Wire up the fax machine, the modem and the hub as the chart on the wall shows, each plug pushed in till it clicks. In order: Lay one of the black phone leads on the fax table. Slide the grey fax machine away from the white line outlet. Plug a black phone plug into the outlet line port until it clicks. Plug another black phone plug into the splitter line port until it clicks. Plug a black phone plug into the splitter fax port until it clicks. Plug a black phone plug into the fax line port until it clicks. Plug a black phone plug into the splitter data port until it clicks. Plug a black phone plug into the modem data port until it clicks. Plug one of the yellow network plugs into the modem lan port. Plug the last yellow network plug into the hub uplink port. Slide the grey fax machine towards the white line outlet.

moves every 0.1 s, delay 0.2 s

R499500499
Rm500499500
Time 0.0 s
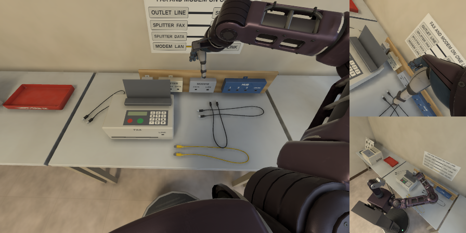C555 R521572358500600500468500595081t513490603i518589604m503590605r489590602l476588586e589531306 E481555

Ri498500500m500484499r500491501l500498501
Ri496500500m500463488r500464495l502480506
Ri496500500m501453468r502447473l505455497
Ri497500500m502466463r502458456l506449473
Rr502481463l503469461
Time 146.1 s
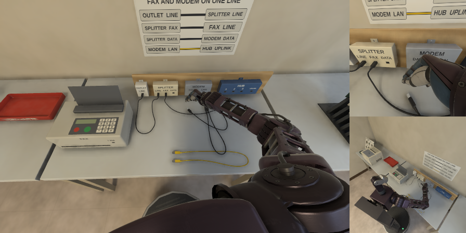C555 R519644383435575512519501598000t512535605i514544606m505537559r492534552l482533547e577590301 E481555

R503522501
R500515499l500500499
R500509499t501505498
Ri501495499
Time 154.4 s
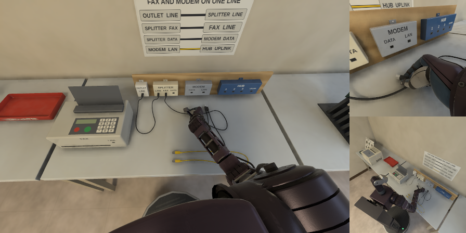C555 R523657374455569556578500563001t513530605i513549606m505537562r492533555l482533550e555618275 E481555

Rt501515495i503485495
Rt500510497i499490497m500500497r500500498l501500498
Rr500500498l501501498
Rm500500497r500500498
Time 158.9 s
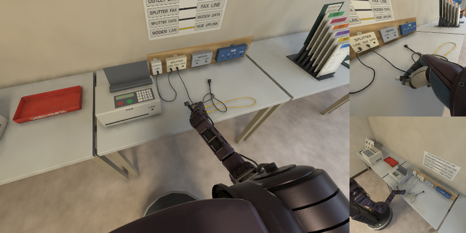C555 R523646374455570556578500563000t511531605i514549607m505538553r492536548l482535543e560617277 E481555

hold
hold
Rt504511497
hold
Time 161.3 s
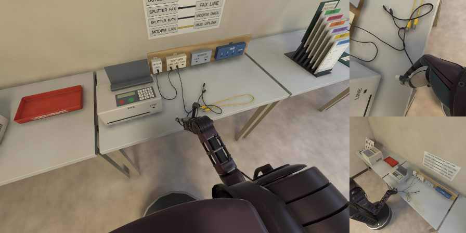C555 R505643349420543541557575534000t513531606i513548606m505538553r492536547l482535543e554621262 E481555

R476502501489504518500e497499511
R474502504489504518500e495499513
R472502508489504519500t501513496i502489497e493498516
R470504512489504519500e488498518
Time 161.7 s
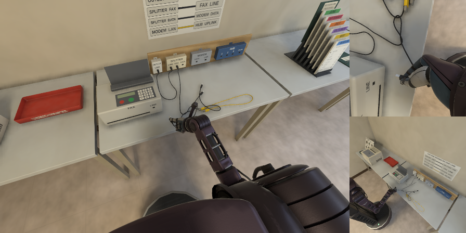C555 R496643349413528541538590520000t514531606i513548606m505538553r492536547l482535543e551621264 E481555

R468504515489504518500t500514495i503486495e487497521
R469504517490503516500t500516494i502483494e488496524
R473503517492503513500t501517493i502481493e492494524
R481503515494502510500t502519492i503480492e495494520
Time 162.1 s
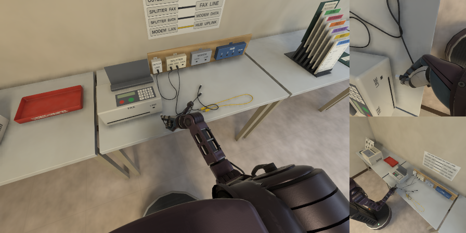C555 R485644354410512543516599505000t513531605i514549607m505538553r492536547l482535543e547621270 E481555

R486502511495502508500t503521492i504478491e497495515
R492502506497501505500t504521492i501478490
R496501502498501503500t504515495i500483493m500500499
Rt504511497i501488496
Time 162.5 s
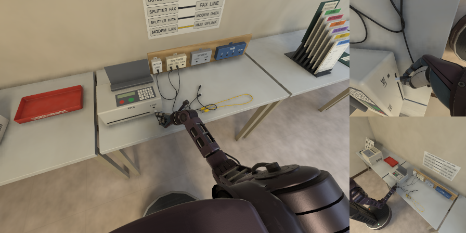C555 R478645359410504544504600497000t509533605i516548607m505538553r492536547l482535543e544619278 E481555

R499499499500500501500
Rm500500501
Rt505512496
hold
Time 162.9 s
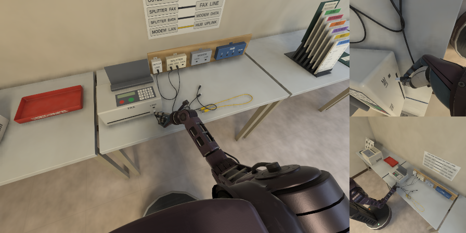C555 R477645359411502545500600495000t509531605i513548606m505538552r492536547l482535543e544618279 E481555

hold
hold
R500500500
R500500501498500500500
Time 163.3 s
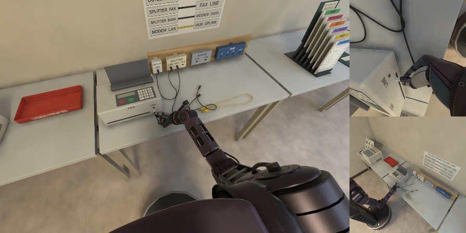C555 R477645359411502545500600495000t509531605i513548607m505538553r492536547l482535543e544618279 E481555

R499499502494501501500
R498499503492501501500
R498499504491500501500
R498499505490500501500
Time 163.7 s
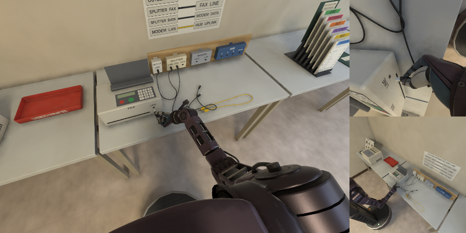C555 R477645360411503545499600491000t509531605i513548607m505538553r492536547l482535543e544618280 E481555

R498499504490500501500
R498499504490501501500
R498499504490500500500
R499499505490500500500
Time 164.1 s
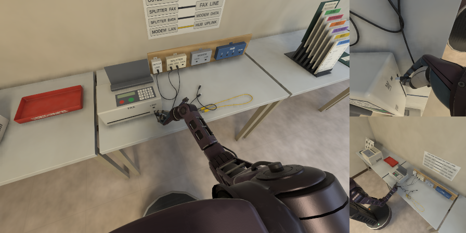C555 R477645362411508545498598479000t509531605i513548607m505538553r492536547l482535543e542616284 E481555

R499499504491500501500
R498499504493501501500
R497499504
R497499504498500500500
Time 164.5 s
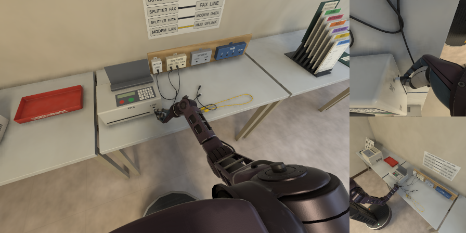C555 R477645363411512544497594467000t509531605i513548607m505538553r492536547l482535543e540614288 E481555

R498500504e502496507
Re505495507
R498500504t505514496i503485495
Rt505515495i503483494
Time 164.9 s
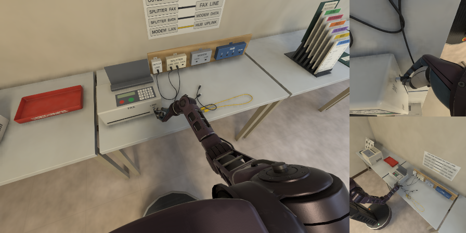C555 R476645365411513543496593464000t509532605i513549607m505538553r492536547l482535543e539613291 E481555

Rt505517494i503481493m500500499
Rt506518494i503479492
Rt507519493i503478491
Rt507520492i504477490
